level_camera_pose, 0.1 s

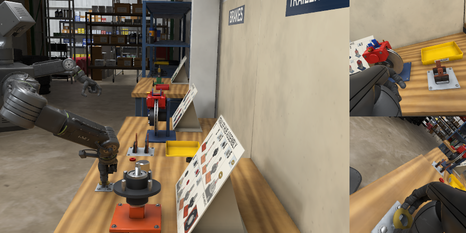R -234 507 1266, 0 100 1, -15 -1 99, 31, tips 13 16 104, 20 60 105, 5 60 105, -8 34 49, -18 33 45. L -426 327 1998, 16 94 -30, -89 1 -46, 37, tips 12 -5 95, 13 -73 96, 5 -36 62, -9 -34 55, -18 -33 49. Base. Camera 1368, 1 21 98, 100 -2 0
R441627567500600501485499599031t500500500i500500500m500500500r500500500l500500500 L394582750516594470411501454037t500500500i500500500m500500500r500500500l500500500 B500500500

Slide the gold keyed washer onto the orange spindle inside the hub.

R442621566500600501487499599017t502518496i499491498m500490497r500501498l500501499 Lm500500499
